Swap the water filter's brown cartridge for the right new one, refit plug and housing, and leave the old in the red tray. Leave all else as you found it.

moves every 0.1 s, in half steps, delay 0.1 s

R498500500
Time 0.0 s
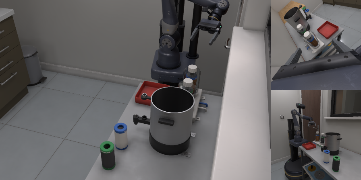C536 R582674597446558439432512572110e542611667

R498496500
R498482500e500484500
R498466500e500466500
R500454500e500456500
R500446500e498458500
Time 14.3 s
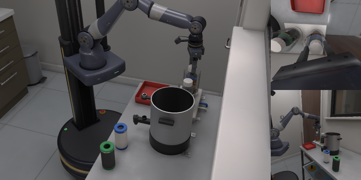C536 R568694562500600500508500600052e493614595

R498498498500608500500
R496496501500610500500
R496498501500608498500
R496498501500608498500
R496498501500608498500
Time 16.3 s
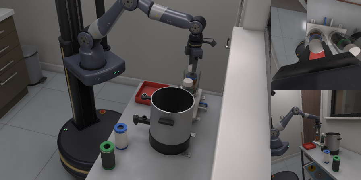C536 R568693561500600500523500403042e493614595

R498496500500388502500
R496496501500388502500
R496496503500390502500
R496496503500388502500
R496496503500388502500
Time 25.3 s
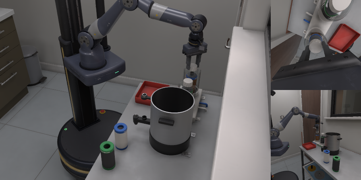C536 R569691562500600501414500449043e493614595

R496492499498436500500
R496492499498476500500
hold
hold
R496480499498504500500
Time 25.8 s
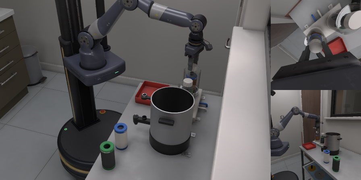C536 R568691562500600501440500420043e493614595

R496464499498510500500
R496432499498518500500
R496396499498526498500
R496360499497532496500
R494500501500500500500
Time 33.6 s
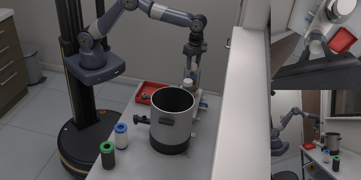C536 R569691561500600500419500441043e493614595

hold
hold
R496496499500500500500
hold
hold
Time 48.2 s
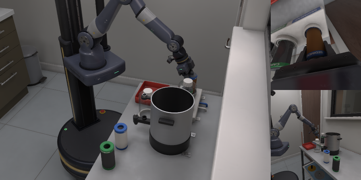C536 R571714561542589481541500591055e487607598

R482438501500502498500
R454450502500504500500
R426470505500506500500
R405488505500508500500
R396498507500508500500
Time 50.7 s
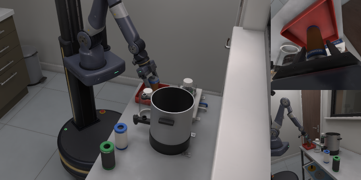C536 R521721564539589474555500583072e466595600

R476426512
R466416504500504500500
R457418485500510500500
R447440457500518500500
R439462432500524500500
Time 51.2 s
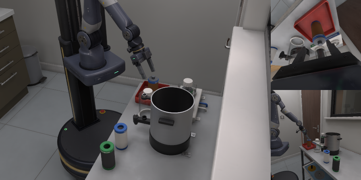C536 R513701563538588472559500580072e447587612

R436478416498528500500
R435486410498530498500
R439490407498530498500
R440494405498528500500
R446500404498526500500
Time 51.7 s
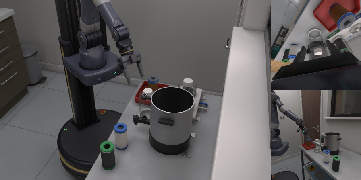C536 R497696540530588463578500562072e442587611

R452504401498524498500
R459510398498522500500
R465514397498520500500
R471518395496518501500
R475522397496516499500
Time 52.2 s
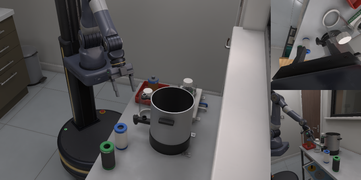C536 R486698513522587456589500545072e445590597

R482524398498514498500
R484526397498512500500
R485524405496512501500
R485520417496510499500
R489514439498508498500
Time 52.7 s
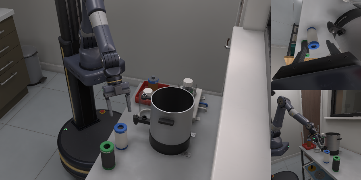C536 R481705486517586452594500534072e449599577

R493510463
R497502484498502500500
hold
hold
R500498502500500500500
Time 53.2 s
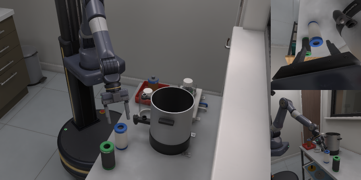C536 R480707479516586451595500531072e450604571

hold
R498500500
R500508498
R501518496
R504538489
R505554483
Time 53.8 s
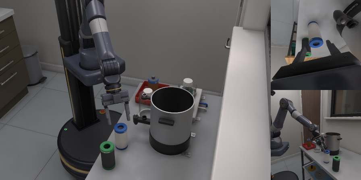C536 R480708479516586451595500531072e450605569

R504558479
R505554481
R505540485
R504524489
R501510496
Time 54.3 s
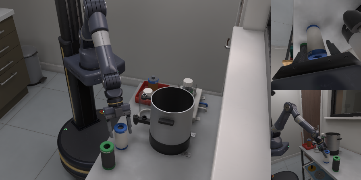C536 R482723473516586451595500531072e453614560

hold
hold
R498496502500500500474
hold
hold
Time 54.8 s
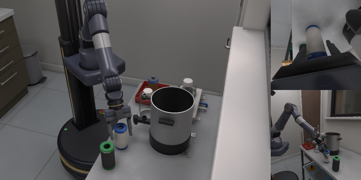C536 R482724473516586451595500531072e454615559

hold
hold
hold
hold
hold
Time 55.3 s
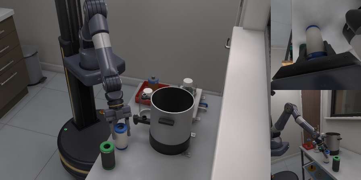C536 R482724473516586451595500531055e454615559

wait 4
R500500502
hold
hold
hold
R500486502
R500470502
R498442500
R498420502
R502402512500498500500
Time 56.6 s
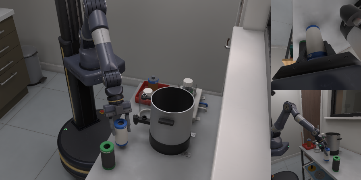C536 R482716473516586451595500531055e453612562

R508396523500496500500
R513400538500494500500
R517410552500492500500
R524422567500490500500
R531434580500488500500
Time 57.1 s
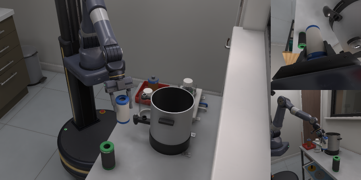C536 R486690482519586452593500536055e449599577

R532448590500486500500
R535458593500486500500
R543466594502484500500
R549472593502482500500
R559480589500480500500
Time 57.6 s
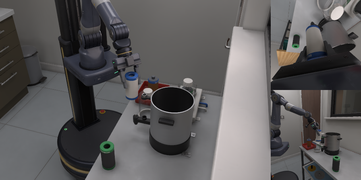C536 R496678507525586455587500549055e446590597

R566490586500478500500
R575498578502478500500
R580504571502476498500
R587512566502476498500
R590518561500476500500
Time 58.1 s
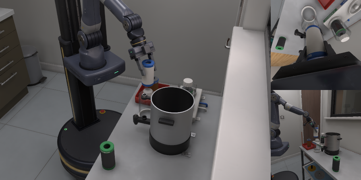C536 R515677528533586461576500565055e446588607

R591524557500476500500
R587530555500478498500
R587536553502478498500
R588540551502478500500
R586544548500480500500
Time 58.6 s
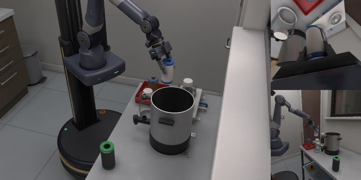C536 R540685543541586469560500580055e456590605

R584548548500482498500
R581552546500482498500
R579554543500484498500
R574552539500486500500
R563544535500486500500
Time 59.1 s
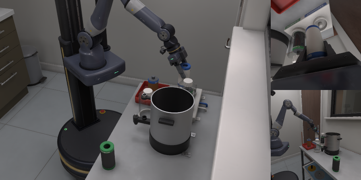C536 R562699556545586476547501588055e473598601

R545532524502490498500
R523518514502494498500
R507506505
R500500502
hold
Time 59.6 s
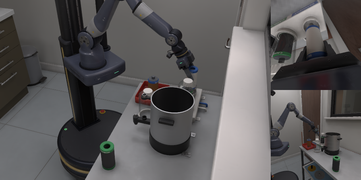C536 R571706561547586479541500591055e483603600

hold
hold
hold
R496498499
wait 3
R497506496
R495514497
R495522497
R498528498
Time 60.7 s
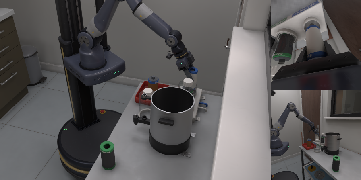C536 R571707560547586479541500591055e483604600

R498530498
R498526500
R496520501
R498516500
hold
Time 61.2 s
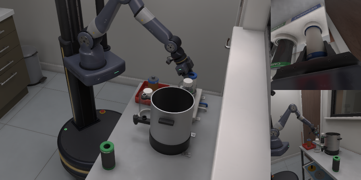C536 R571715560547586479541500591055e487607598

hold
R496502501500500500517
R496498501
hold
R498492500
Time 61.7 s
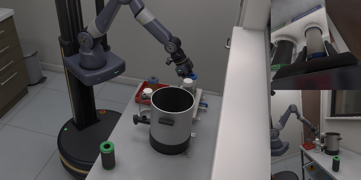C536 R571716560547586479541500591065e487607598

R492484501
R487470504
R475448509
R462430513500500500466
R437430513500504502500
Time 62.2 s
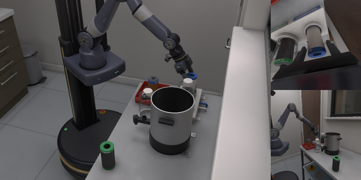C536 R568709561547586479541500591072e482603600

R416442509501506504500
R402456508503508504500
R396470507503510504500
R389490506503512504500
R391508505501512504500
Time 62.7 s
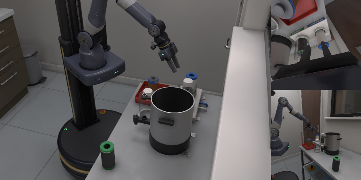C536 R546695563544587477546500589038e462591607

R401522504501512504500
R413528503503510504500
R436524503502508502500
R460516501500506502500
R482506501
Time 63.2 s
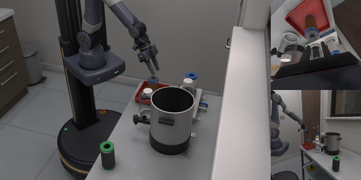C536 R522700565540588475555500584038e449588612

R494502499
hold
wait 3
R500500500
hold
R500500500
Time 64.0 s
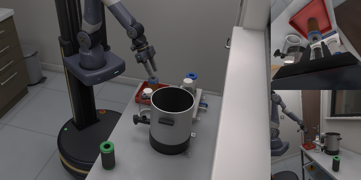C536 R520701565538589474556500583038e449587612

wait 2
R500504500500500500494
R502512498
R504522497
R504528497
R504524497
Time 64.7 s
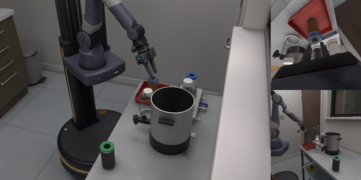C536 R520704564538589474556500583032e452588610

R502516498
hold
hold
R498498500500500500477
hold
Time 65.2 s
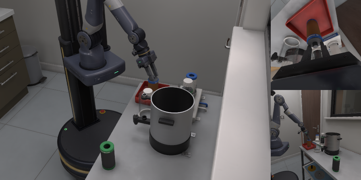C536 R521708564538589474556500583032e455589608

hold
hold
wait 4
R498498500
R498494500
R498492500
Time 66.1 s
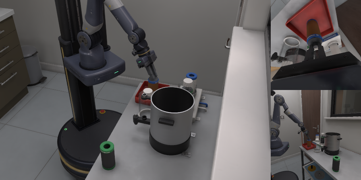C536 R521708564538589474556500583016e455589608

R500492500
R500492498
R498490498
R498488500
R498488500
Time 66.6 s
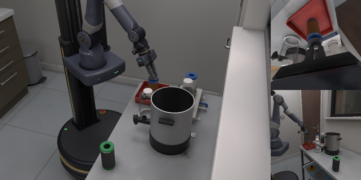C536 R521706564538589474556500583016e453589609

R500492500
hold
R498498500
hold
R498496500
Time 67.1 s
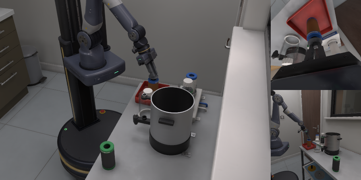C536 R521704564538589474556500583016e452588610

R500488498
R504476499
R520464498500498500500
R542454496500494500500
R566454494500492500500
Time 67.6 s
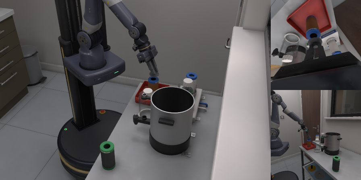C536 R523699564538589474555500583016e450588611

R584458495500490500500
R594468493500490498500
R598478492500490498500
R598492492500490500500
R598504492500490500500
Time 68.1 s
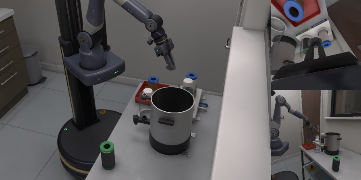C536 R546690562540589478548500588016e460591608

R590514494500492498500
R576516494500494498500
R552512497500496498500
R532506498
R514502498500498498500
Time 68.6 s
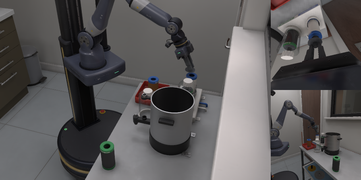C536 R568693561541589480542501591016e477599603

hold
hold
hold
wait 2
R496496501
hold
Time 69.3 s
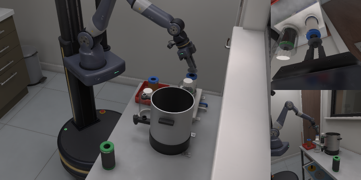C536 R570693561542589481541500591016e478600602

hold
hold
R496508499
R494518499
R496522499
R496524501
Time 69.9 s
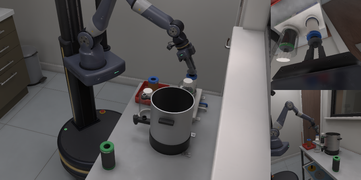C536 R570696561542589481541500591016e478600602

R496524501
R496520501
R496520501
R496526501
R496522501
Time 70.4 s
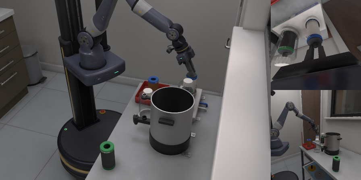C536 R570700561543588480541500591016e480602601

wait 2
R496510501
R496502501503500504518
R496500501
R498498500
hold
